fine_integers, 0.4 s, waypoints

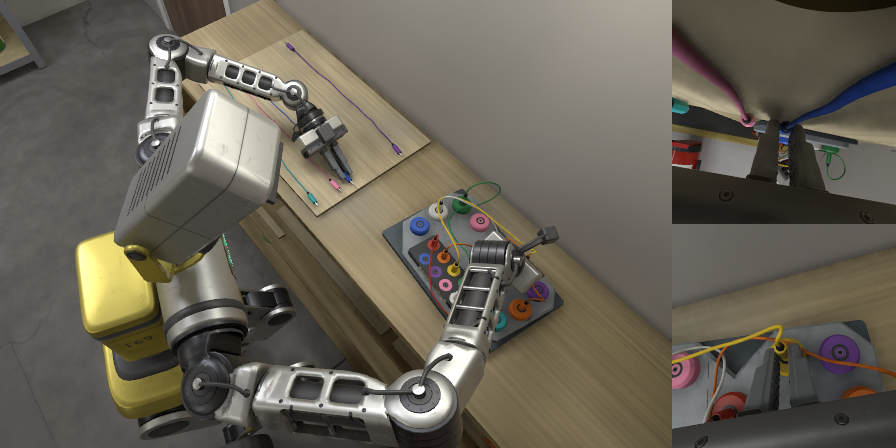R 638 -163 67, 62 14 -77, 25 -97 2, 10. L 405 199 24, 26 -82 -50, 95 30 0, 11. Base. Camera 157 -435 928, 17 48 -86, 94 -35 -1
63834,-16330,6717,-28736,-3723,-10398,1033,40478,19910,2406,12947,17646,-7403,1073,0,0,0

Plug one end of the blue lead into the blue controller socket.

63904,-16384,5687,-28666,-3575,-9962,0,40517,19947,2421,12911,17664,-7382,0,12,4,3
